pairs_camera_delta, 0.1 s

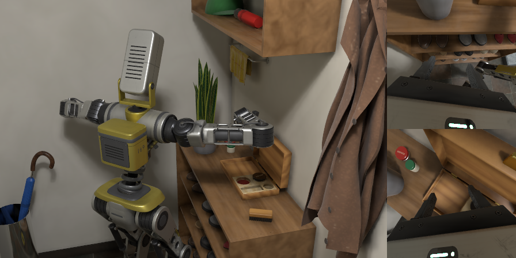R 267 68 2012, 25 60 76, 87 20 -45, 77. L -192 69 2183, 65 68 33, -1 44 -90, 75. Base. Camera 1054, -1 -91 -41

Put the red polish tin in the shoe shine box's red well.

R: position x=-2 y=+0 z=+5 rotation rx=+0.0 ry=-0.5 rz=-0.2 | L: position x=+0 y=+0 z=+0 rotation rx=-0.1 ry=-0.1 rz=+0.0 | base forward=+0 left=+0 turn_left=+0.0
